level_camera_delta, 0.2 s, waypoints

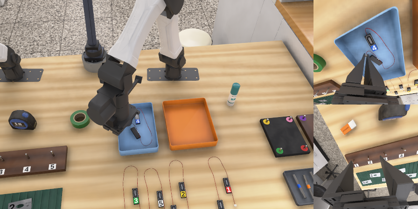R -514 645 423, -3 100 6, 100 2 5, 75. L -79 743 531, -2 100 -3, 86 0 -51, 6. Camera 1566, 1 77 63, 100 -1 0

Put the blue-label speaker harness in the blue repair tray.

R500500500 L500500500500500500512
